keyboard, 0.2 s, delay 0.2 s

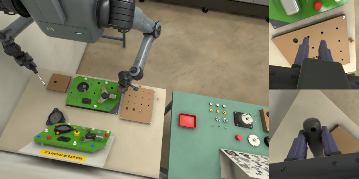R -737 999 612, 0 100 1, 77 -1 64, 33. L -22 994 422, 0 100 0, 62 0 78, 24. Base. Camera 1135, 5 92 40, 100 -5 0

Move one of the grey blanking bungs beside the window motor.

R> x32 L> a31 f5 w7 e5 z12
